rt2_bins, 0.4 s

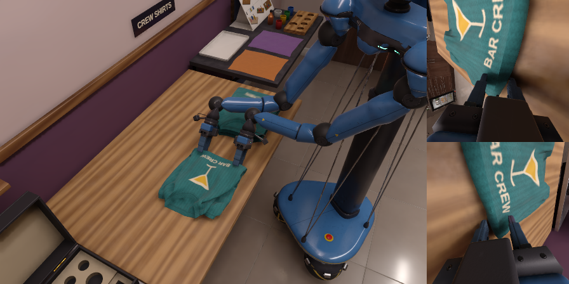R 660 -244 35, 51 44 -74, 56 49 67, 44. L 538 -104 33, 50 44 -75, -57 -48 -67, 44. Base. Camera 953 796 1144, -23 -67 -70, -94 35 -3

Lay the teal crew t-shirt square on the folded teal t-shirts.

0 130 130 127 128 128 128 137 130 131 127 128 128 128 135 128 128 128
